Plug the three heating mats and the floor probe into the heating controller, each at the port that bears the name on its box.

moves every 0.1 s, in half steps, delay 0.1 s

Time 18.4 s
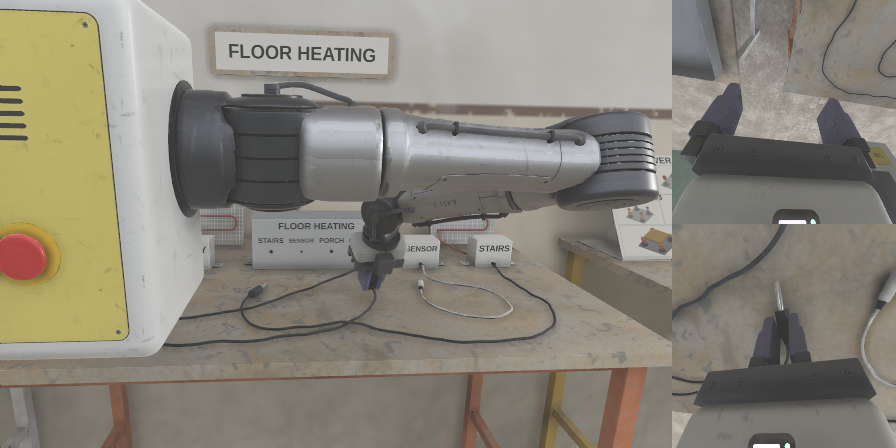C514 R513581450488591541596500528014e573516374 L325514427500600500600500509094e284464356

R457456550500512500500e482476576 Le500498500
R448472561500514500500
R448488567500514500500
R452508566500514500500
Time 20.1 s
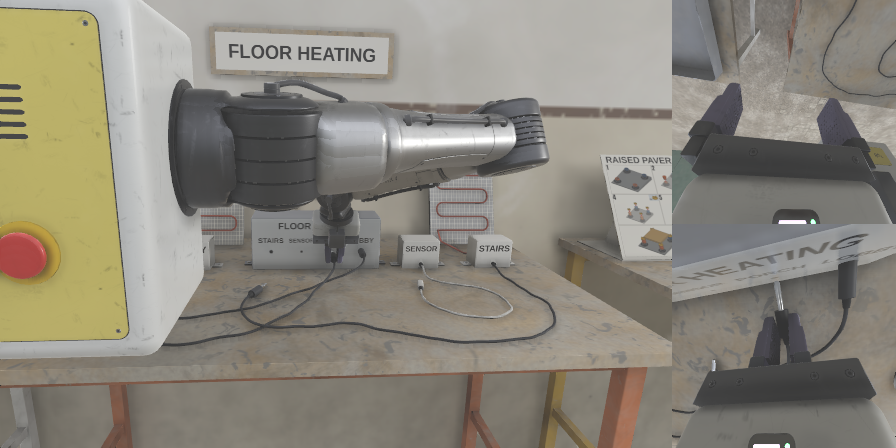C514 R496578477496591542600501508014e559510410 L325514427500600500600500509094e284464356

R500500514e490492513
R500498517
R498498518501500499500
R498498518
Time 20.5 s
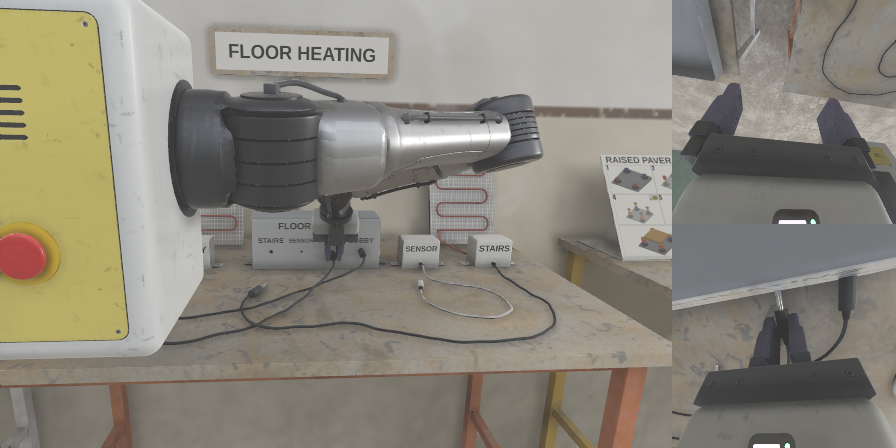C514 R496578480496591542600501508014e558509412 L325514427500600500600500509094e284464356

R498496521
R498494527503500500500
R498494527506500500500
R498492530
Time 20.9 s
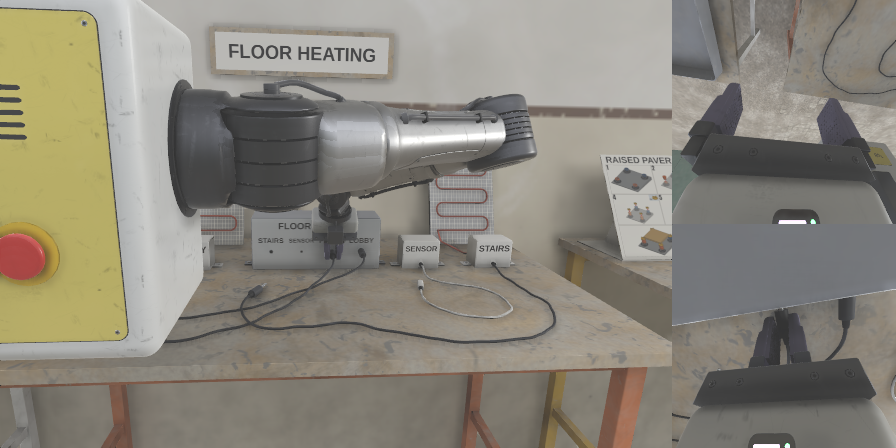C514 R496578483497591542600500508014e556509415 L325514426500600500600500509094e284464356

R498492535
R498490541
R498490535
R498490530
